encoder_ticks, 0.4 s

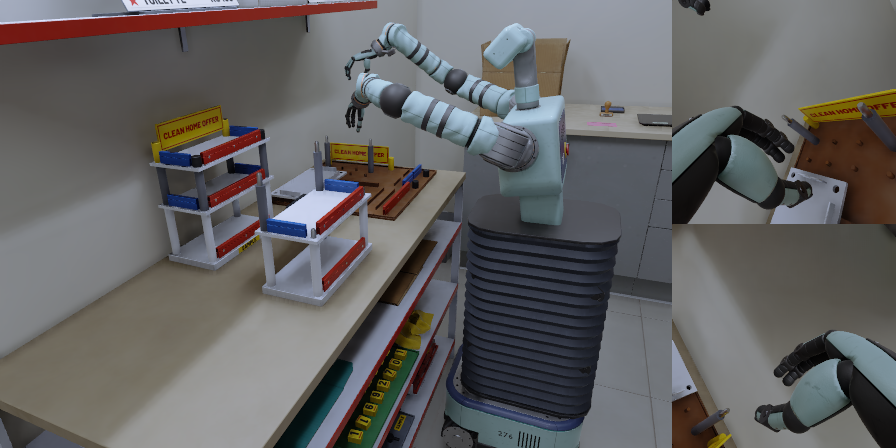R joints 100 52 -38 65 98 -91 35, 681 -200 1243, 27 7 -96, 88 38 28, 33, tips 13 17 105, 18 62 106, 4 62 105. L joints 118 33 -90 68 108 -52 42, 634 -74 1095, 13 -11 -99, -77 61 -17, 33, tips 12 -17 105, 18 -62 106, 3 -62 106. Torso joints 212. Base. Camera -92 1554 1507, 41 -82 -40, -90 -43 -5
3191,2644,1611,2784,3168,1012,2450,33,13,17,105,18,62,106,4,62,105,3393,2426,1029,2827,3277,1461,2526,33,12,-17,105,18,-62,106,3,-62,106,212,0,0,2048

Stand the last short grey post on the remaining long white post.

3190,2644,1611,2784,3168,1012,2450,33,13,17,105,18,62,106,4,62,105,3367,2238,1069,2641,3272,1469,2454,33,12,-17,105,18,-63,106,3,-63,105,212,0,0,2048
